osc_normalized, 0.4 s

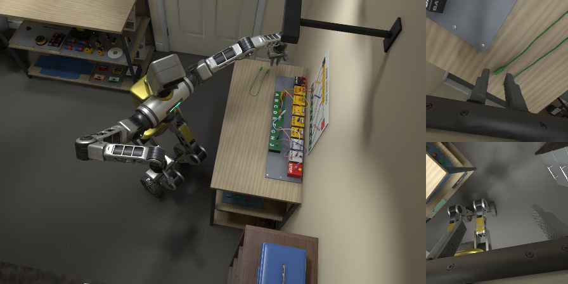R 339 -318 335, 0 0 -100, 0 -100 0, 110. L 246 744 119, -2 2 -100, -64 -77 0, 26. Base. Camera 836 -627 1634, -30 39 -87, 77 64 3

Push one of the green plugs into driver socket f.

[0.000, 0.000, 0.000, 0.000, 0.000, 0.000, -1.00, -0.149, 0.030, -0.109, 0.363, 0.300, -0.472, 0.54, 0.000, 0.000, 0.000]
